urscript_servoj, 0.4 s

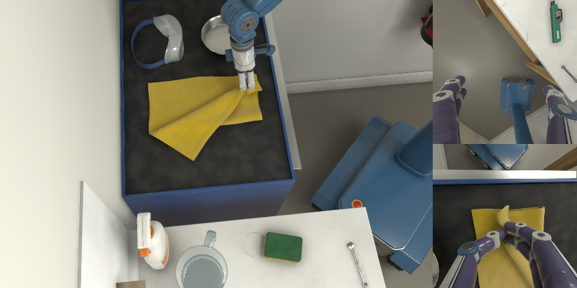R joints 157 79 76 -60 -69 -64, 441 -597 112, 5 21 -98, 70 69 18, 0, tips 0 -6 145, 12 7 146, -12 5 147. L joints 128 0 67 0 -60 90, 661 225 208, 0 0 -100, 0 -100 0, 126, tips 0 75 145, 12 -74 147, -12 -74 147. Torso joints 845. Camera 988 -267 1125, -31 -25 -92, -63 78 0
servoj([2.7326, 1.3831, 1.3285, -1.0529, -1.2127, -1.1201]) # right
rq_move(255) # right
set_thumb([0.000, -0.006, 0.145]) # right
set_index([0.012, 0.007, 0.146]) # right
set_middle([-0.012, 0.005, 0.147]) # right
servoj([2.2369, -0.0011, 1.1730, 0.0001, -1.0421, 1.5726]) # left
rq_move(0) # left
set_thumb([0.000, 0.075, 0.145]) # left
set_index([0.012, -0.074, 0.147]) # left
set_middle([-0.012, -0.074, 0.147]) # left
set_torso([0.845])

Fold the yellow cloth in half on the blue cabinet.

servoj([2.7554, 1.4014, 1.3357, -1.0796, -1.2302, -1.1064]) # right
rq_move(254) # right
set_thumb([0.000, 0.021, 0.128]) # right
set_index([0.012, -0.015, 0.135]) # right
set_middle([-0.012, -0.017, 0.134]) # right
servoj([2.2352, -0.0008, 1.1718, 0.0001, -1.0433, 1.5723]) # left
